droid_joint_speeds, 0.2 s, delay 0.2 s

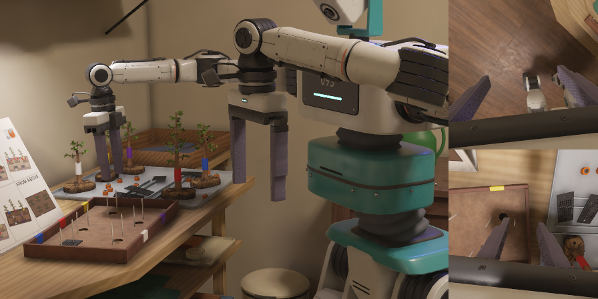R joints 89 73 -88 67 91 -95 46, 438 -568 109, -8 4 -100, -78 -63 4, 52. L joints 106 42 -86 109 -74 99 -111, 408 166 231, 0 0 -100, 0 -100 0, 128. Torso joints 362. Base. Camera 1029 1283 559, -44 -88 -20, -89 45 -2

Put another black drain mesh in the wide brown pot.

[-0.03, 0.17, 0.03, -0.18, -0.08, -0.05, -1.02, 0.60, 0.00, 0.00, 0.00, 0.00, 0.00, 0.00, 0.00, 0.00, 0.000, 0.000, 0.000, 0.00]
